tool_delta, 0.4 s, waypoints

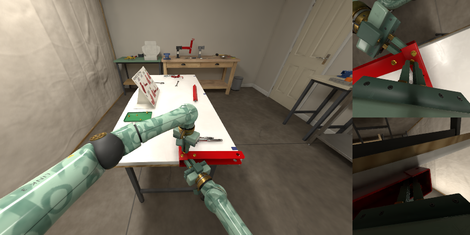R 45 496 367, -49 -1 87, -87 0 -49, 10. L 44 457 379, 1 100 0, -82 1 57, 10. Base. Head 0 35. Camera 531, 0 57 82, 100 0 0

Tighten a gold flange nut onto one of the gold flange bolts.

R499500500500500500490 L503496501499500601490 B500500500
